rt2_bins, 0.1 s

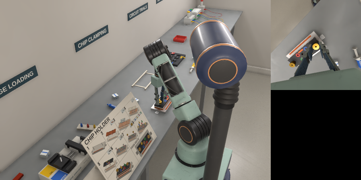R 373 -413 74, -1 0 -100, 41 91 0, 26. Base. Camera -165 788 1011, 43 -72 -55, -87 -49 -4

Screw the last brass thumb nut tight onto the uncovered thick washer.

0 128 128 128 129 129 121 179 128 128 128
